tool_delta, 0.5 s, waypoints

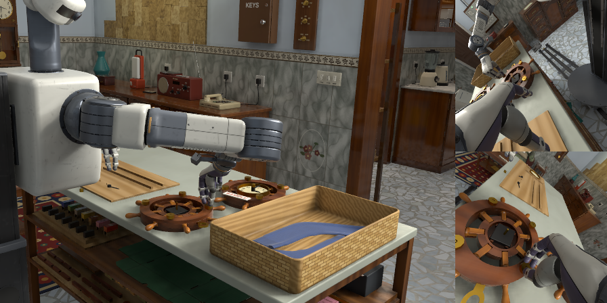R -42 536 1460, 0 100 2, -47 -1 88, 6, tips 15 36 124, 24 58 126, 6 56 124, -10 41 66, -21 39 59. L -406 468 1609, 0 100 0, -70 0 71, 96, tips 15 12 123, 24 -101 126, 6 -106 126, -10 -40 66, -22 -39 60. Base. Camera 599, 1 25 97, 100 -3 0

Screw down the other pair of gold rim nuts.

R501496519502501520503t503500500i500501500m500509504r500500500l500500500 L499500500500500500500t499500500i500496498m500500500r500500500l500500500 B500500500
